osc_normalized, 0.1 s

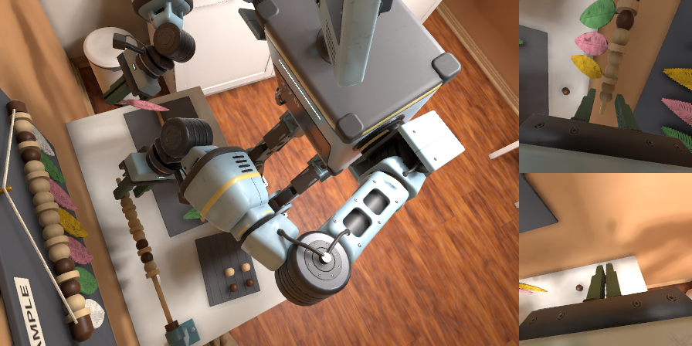R 511 -233 215, 80 -6 -59, -9 -100 -2, 5. L 567 7 227, 63 -6 -77, 77 -8 64, 36. Base. Camera 549 265 919, -34 -22 -92, -84 51 19

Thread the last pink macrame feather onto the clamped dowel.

[0.048, 0.104, 0.018, -0.006, -0.099, 0.002, 1.00, -0.111, 0.044, 0.018, 0.008, 0.047, 0.000, 0.35, 0.000, 0.000, 0.000]
